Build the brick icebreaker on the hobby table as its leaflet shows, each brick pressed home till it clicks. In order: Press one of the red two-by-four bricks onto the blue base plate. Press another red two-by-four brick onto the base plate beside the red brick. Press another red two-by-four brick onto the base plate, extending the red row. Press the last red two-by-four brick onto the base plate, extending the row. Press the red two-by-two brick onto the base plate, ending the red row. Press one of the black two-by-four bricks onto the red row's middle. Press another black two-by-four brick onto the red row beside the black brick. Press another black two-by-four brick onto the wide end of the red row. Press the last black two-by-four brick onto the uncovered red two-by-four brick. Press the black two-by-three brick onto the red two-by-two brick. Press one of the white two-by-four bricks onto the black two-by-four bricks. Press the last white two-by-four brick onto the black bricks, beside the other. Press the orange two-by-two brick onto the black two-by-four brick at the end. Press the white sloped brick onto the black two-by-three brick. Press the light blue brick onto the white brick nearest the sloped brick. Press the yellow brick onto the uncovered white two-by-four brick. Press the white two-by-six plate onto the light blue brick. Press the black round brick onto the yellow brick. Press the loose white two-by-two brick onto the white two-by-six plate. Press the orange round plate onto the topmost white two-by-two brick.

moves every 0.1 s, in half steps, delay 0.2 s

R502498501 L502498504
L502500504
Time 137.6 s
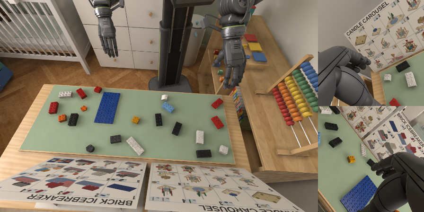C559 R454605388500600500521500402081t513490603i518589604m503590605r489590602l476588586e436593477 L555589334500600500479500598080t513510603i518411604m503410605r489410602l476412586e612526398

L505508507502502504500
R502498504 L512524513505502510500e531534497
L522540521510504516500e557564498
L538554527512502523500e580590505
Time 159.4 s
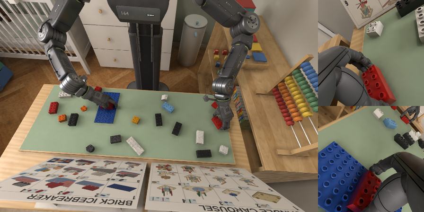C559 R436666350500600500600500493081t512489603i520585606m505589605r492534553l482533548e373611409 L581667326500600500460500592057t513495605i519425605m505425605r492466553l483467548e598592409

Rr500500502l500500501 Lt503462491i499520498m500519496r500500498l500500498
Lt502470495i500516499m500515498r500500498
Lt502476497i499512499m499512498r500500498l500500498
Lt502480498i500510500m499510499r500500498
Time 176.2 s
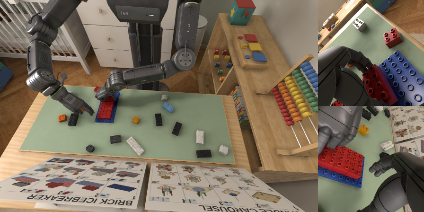C559 R415652334500600500592500460076t513495604i520583605m506584605r492534555l482532550e367603408 L436664358500600502600500496057t512496605i519427605m505426605r492465548l482465543e527610371

L500506494t503455488r500499499
L502506494
L505506494
hold
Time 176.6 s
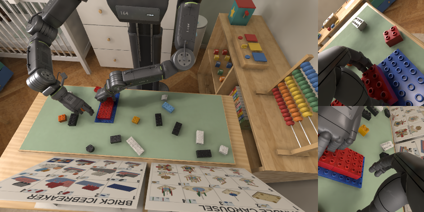C559 R415652334500600500592500460076t513495604i520583605m506584605r492534555l482532550e367603408 L436664357500600502600500496057t513496605i520427605m505426605r492465547l482465543e526611372

L500508497
L494508500
L494514500
L494522500
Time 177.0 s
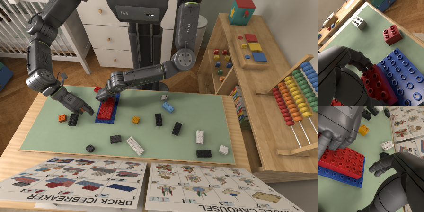C559 R415652334500600500592500460076t513495604i520583605m506584605r492534555l482532550e367603408 L436665357500600502600500496057t512496605i520427605m505426605r492464547l482465543e527611372

L496528499
L496532499
L497532497
hold
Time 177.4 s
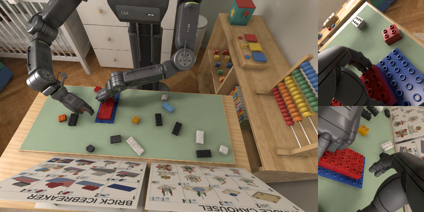C559 R415652334500600500592500460076t513495604i520583605m506584605r492534555l482532550e367603408 L436666357499600501600501496057t512497604i519428605m505428604r492464547l482465543e526611372

hold
R495506493
hold
Rt500503500i500497500m500497500 L498524499t503463494i499517499m500515498
Rt500509500i500492500m500491500 L497516497t501487500i500506500m500505500
Rt500513500i500488500m500488500 L495508496500500500500t500501500i500499500m500499500
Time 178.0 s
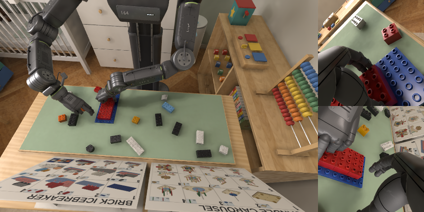C559 R415652334500600500592500460076t513495604i520583605m506584605r492534555l482532550e367603408 L436666357500600501600500496057t512498604i519429605m505428604r492464547l482465543e526611372

Rt500512500i500489500m500488500 L495506496t500501500i500499500m500499500
Rt500505500i500498500m500497500 L497504497t500501500i500498500m500498500
Rt501519498i499491500m499491499r499501498l500501499 L497496497t500501500i500497500m500498500
Rt500502500i500497500m500497500r499500500l500501500 L500488497t500503500i500493500m500494500r500500501l500500501
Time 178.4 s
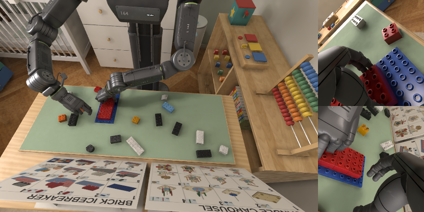C559 R415653334500600500592500460050t513509605i520571605m506571605r492534555l482532550e367603408 L436666357500600501600500496062t512502604i519427605m505427604r492464547l482465543e526611372

Rt501514498i500492499m500492499r500500499l500500499 L506468492t500506500i500490500m500491500r500502503l500501503e534484484
R497504500t499494501i500501500m500501501r500500501l500500501 L519450484500498500500t501504500r500501505
R499502520i500502500 L552450463500490500500t501501500r500501503l501502503
R500502547500498500500 L589464444500478500500m500498500r500500502l501502503
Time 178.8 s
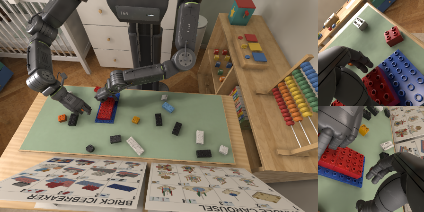C559 R415652334500600500592500460033t513519604i520565605m505565605r492534555l482533549e367603408 L437661356499600501600501497076t512507604i519417605m505418605r492466550l482466546e529609370

R501510579500496500500t500496500m500501500 L616484431501466498500t500499500r500500502
R503522605502494501500e452462575 L627498424500458500500
R503534620503494500500 L630508421501452498500r500500502l500500501
R502540628501492498500 L630512421500448500500
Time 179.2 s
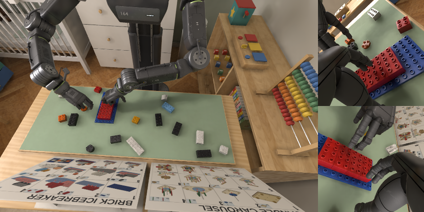C559 R416653346499600499592500462044t512511605i520568605m505568606r491534555l482533550e361600417 L455656346499600501599501514077t513506604i519416605m505417605r492466553l482468548e546607370

R501540622501492498500 L631514420501444498500r500500502
R502536612501492498500 L630514421500440497500l500499501
R502530588 L633512421500438497500
R499524562 L631512423498436499500
